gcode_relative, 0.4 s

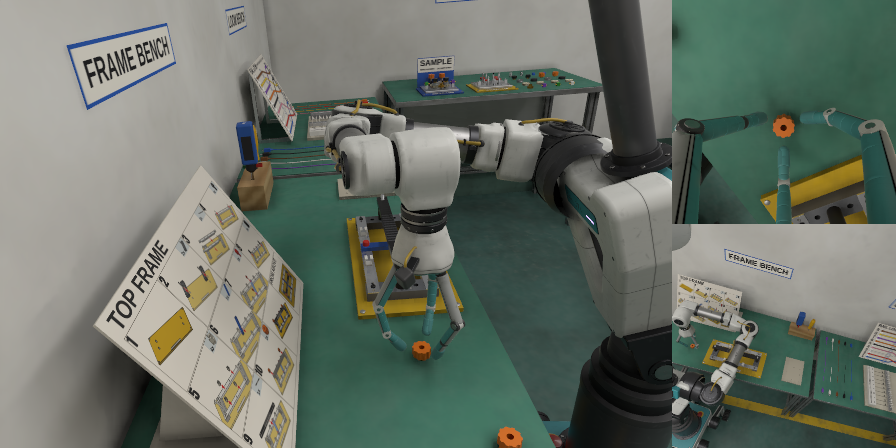R 397 108 22, 0 0 -100, 64 -77 0, 45, tips 0 -29 199, 25 14 199, -25 14 199. Base. Camera 447 650 510, 11 -88 -46, -99 -8 -7

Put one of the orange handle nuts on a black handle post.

G91 G1 X0.4 Y0.4 Z-11.0 A0.0 B0.0 C0.0 S45.4
